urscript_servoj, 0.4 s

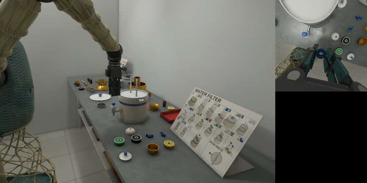R joints 139 27 43 114 -55 -60 44, 649 -90 238, 0 0 -100, 26 -97 0, 28. Torso joints 548. Base. Camera 535 -1061 557, 24 92 -31, 97 -24 4
servoj([2.4178, 0.4778, 0.7486, 1.9969, -0.9529, -1.0445, 0.7657])
rq_move(192)
set_torso([0.548])
set_base([0.000, 0.000, 0.0000])

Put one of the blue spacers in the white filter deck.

servoj([2.3978, 0.3973, 0.8202, 1.7775, -0.8482, -1.1740, 0.6678])
rq_move(254)
set_base([0.000, 0.000, -0.0003])
